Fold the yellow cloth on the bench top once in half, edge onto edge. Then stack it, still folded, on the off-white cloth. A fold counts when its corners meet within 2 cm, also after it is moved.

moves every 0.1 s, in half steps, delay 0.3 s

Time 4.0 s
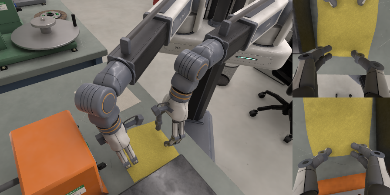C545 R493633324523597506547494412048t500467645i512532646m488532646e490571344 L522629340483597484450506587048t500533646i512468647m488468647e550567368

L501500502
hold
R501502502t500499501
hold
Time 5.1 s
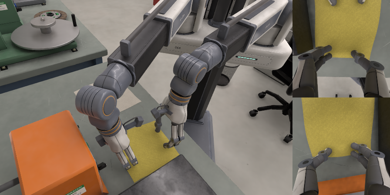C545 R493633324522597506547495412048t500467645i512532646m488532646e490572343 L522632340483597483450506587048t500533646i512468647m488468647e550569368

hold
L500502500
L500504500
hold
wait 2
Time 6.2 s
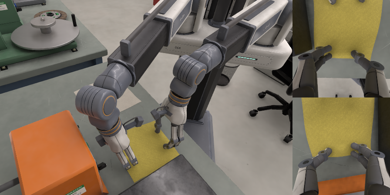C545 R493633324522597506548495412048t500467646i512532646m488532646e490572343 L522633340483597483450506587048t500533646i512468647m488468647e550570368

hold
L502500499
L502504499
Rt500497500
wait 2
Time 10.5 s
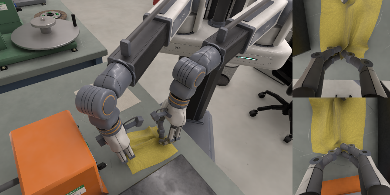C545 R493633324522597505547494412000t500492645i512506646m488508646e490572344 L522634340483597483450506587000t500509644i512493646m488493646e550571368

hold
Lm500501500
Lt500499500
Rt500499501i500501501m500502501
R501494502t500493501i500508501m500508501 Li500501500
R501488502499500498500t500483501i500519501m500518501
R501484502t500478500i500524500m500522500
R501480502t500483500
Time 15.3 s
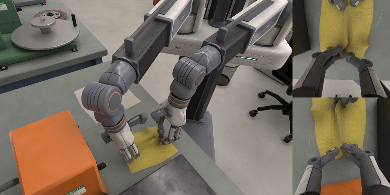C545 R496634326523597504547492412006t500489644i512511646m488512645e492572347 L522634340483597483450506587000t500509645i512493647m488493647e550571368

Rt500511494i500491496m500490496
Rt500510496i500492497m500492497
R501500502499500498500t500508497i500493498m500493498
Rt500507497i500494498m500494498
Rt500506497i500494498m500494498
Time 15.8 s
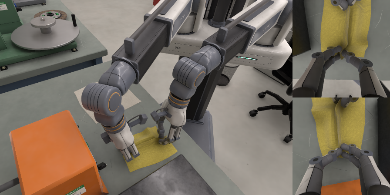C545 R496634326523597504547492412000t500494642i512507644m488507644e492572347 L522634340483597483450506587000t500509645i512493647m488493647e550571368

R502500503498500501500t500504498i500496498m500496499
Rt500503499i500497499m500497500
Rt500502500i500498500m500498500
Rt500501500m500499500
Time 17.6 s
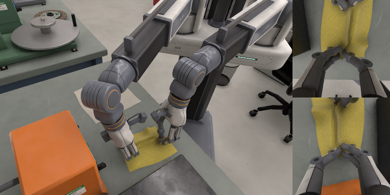C545 R496633326524597502546490412000t500492645i512508647m488507646e491572348 L522634340483597483450506587000t500509645i512494647m488493647e550571368

R501496502507522502500m500495498 L503496500504478502500
R501496502507522502500 L501496502504476502500i500503499
R501494502508522504500 L501496502505476503500
R500494500507524505500 L501496502505476503500
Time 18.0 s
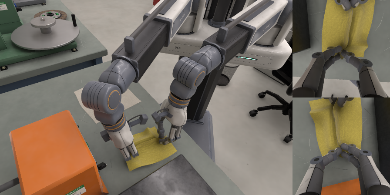C545 R496633326524597503537494408000t500493644i512507646m488506645e492572347 L522634340484597484442504581000t500508645i512494646m488493647e550571368

R500492500507522505500 L501492502504480502500
R498488501505516503500i500494498 L502488503504484502500
R497484500504510502500 L501484502501488502500
R496482498501506502500 L503484500
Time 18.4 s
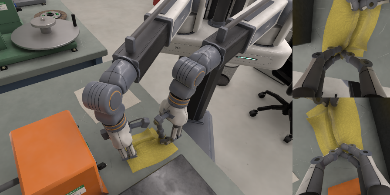C545 R495633326522598504522499402000t500494644i512507646m488504645e493571347 L522634340485598485429500570000t500508645i512494647m488493647e550570367

R496484498 L501484502500498500500
R497486500 L501488502
L501492502
hold
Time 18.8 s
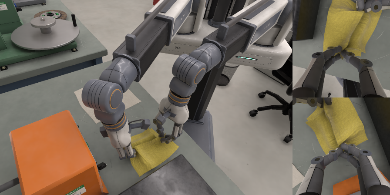C545 R495630326521598505515502401000t500495644i512507646m488503644e492569346 L522631340485598485424499565000t500508645i512494647m488493647e550568367

hold
hold
hold
Rt500502498i500497498m500501500
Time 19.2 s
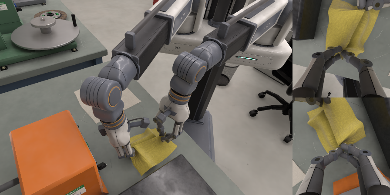C545 R494629326521598505515501401000t500495644i512507646m488503644e492568346 L522630340485598485424498565000t500508645i512494647m488493647e550568367

Rt500491501i500508500m500511502
Rt500478502i500520501m500523503
R501496502t500475502i500523501m500525502
hold
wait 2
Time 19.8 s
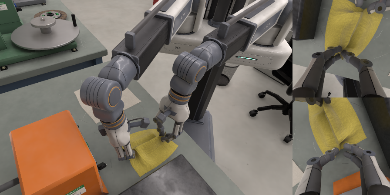C545 R494629326521598505515501401028t500477646i512522647m488521647e492568346 L522630340485598485424498565000t500508645i512494647m488493647e550568367

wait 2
R500496500
R498494501
R500492503
R500492503
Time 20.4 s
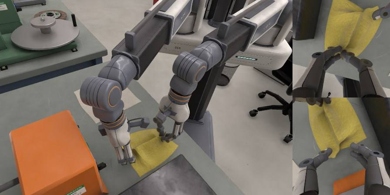C545 R494629326521598505515501401045t500468646i512530647m488530647e492568346 L522630340485598485424499565000t500508645i512494647m488493647e550568367

hold
R500494500
R501492502
R501492502
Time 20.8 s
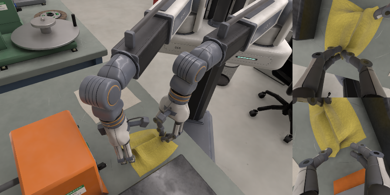C545 R494628326521598505515501401045t500468646i512530647m488530647e492567346 L522630340485598485424498565000t500508645i512494647m488493647e550568367

R500492503
R498492501
hold
R501494502
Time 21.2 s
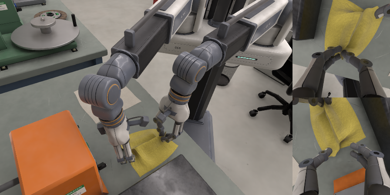C545 R494627326521598505515501401045t500468646i512530647m488530647e492566346 L522630340485598485424498565000t500508645i512494647m488493647e550568367

R501494502
R501494502
R500494500
hold
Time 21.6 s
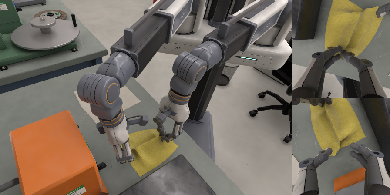C545 R493627326521598505515501401045t500468646i512530647m488530647e491566346 L522630340485598485424498565000t500508645i512494647m488493647e550568367

R501496502
hold
hold
hold
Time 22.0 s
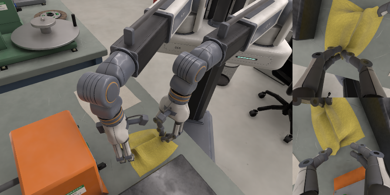C545 R493626326521598505515501401045t500468646i512530647m488530647e491565346 L522630340485598485424499565000t500508645i512494647m488493647e550568367

R502498503499496498500t500492500i500508500m500508500 L501500502499504498500t500500499i500499500m500500499
R504498505499490498500t500484500i500517500m500517500 L501502502499510498500t500516502i500483502m500484502
R507500505499482496500t500482500i500518500m500518500 L500506503498518497500t500531501i500466501m500469501
R509500505497476492500i500513500 L500508500495524497500t500535500i500463499m500465500
R511500507495470491500 L500510500492528496500t500525498i500473498m500473498
R512500509495470491500 L501512502491530495500t500513499
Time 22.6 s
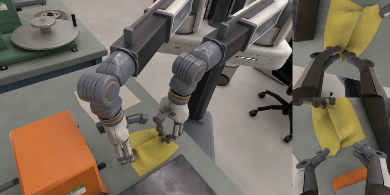C545 R494626326522597506522501402072t500455646i512544647m488544647e491566346 L522631341485598485429500570026t500523647i512480648m488480648e549568367

R511502507495472491500 L500512503492528496500m500493499
R509504505497478492500 L500508503495522497500
R507506505499486496500 L501504502496514498500
R505508503500492497500 L501502502497508500500
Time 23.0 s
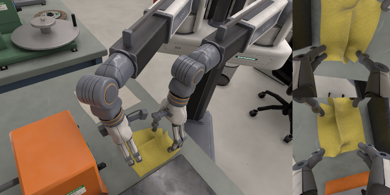C545 R496627327526596508541496409084t500449646i512550647m488549647e490567346 L522634340485597482444506583076t500547646i512454647m488454646e549571368

R505512503
R504512502 L504504502500500500500
R504512502 Lt500501500
R504512502 L504504502502500499500
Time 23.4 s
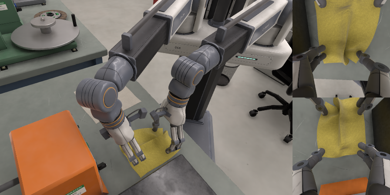C545 R497629328528595509547494412084t500449646i512550647m488549647e490569345 L522634340484597482450508586077t500548646i512453646m488453646e550571368

R504512502 L501504502
R501510502501500502500t500496500i500504500m500504500
R500506500t500488500i500512500m500513500
R500504500t500486500i500514500m500515500
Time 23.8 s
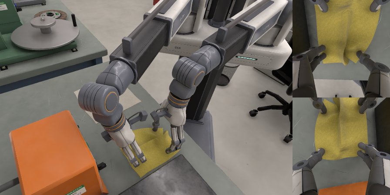C545 R497632328528595509547494412084t500449646i512550647m488549647e491572345 L522634340484597484450506586077t500548645i512453646m488453646e550571368

R497502500t500488500 L503502500500500500500
R494500499t500491499
R493500498 Lt500502500
R494500499t500498499 L501502502
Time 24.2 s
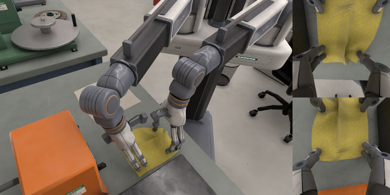C545 R497633328528596510547496412111t500436646i512563647m488563647e491573345 L522634340483597484450506586077t500548645i512453646m488453646e550571368

R494500499 L501502502500500500500
R493500498
R495500497500500500500
R495500497t500501500 L501502502500500500500
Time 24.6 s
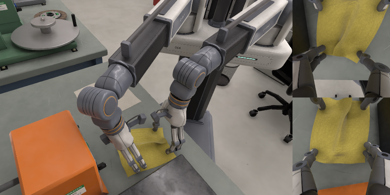C545 R496634327528596510547496412116t500431645i512564647m488565647e490573344 L522634340483597484450505587078t500548645i512453646m488453646e550572367

R496500498 Lt500501501
R494498499t500502501
R496498498 L501498502500500500500
R495494497t500502501 L501496502
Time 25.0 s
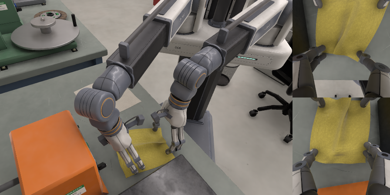C545 R495634327528596511547496412116t500431645i512564647m488565647e489573343 L522635340482597485450504587078t500548645i512453646m488453646e551572367

R495484497498498501500 L502486503
R496472498t500505501i500497500m500496500 L504472505t500496500i500505500m500505500
R496458498498500504500t500512500i500489500m500489500 L507458505t500488499i500512500m500512500
R495450497498500504500i500489500m500489500 L509450505i500512500m500512500
